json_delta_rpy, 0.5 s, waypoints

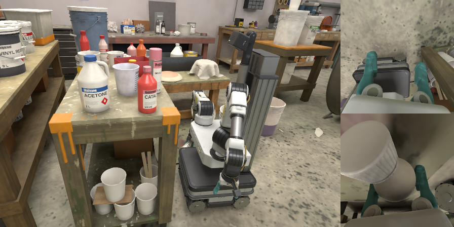R 69 -446 73, 24 18 -95, -61 80 0, 63. L 148 459 496, 0 0 -100, 94 -34 0, 72. Camera 505 1033 1190, -14 -88 -46, -99 14 5

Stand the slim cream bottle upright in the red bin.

{"right": {"position": {"x": 19.2, "y": -28.9, "z": 148.7}, "rotation": {"roll": 0.3, "pitch": -0.2, "yaw": 0.0}, "grip": 0.75}, "left": {"position": {"x": -0.6, "y": 0.4, "z": 11.9}}}
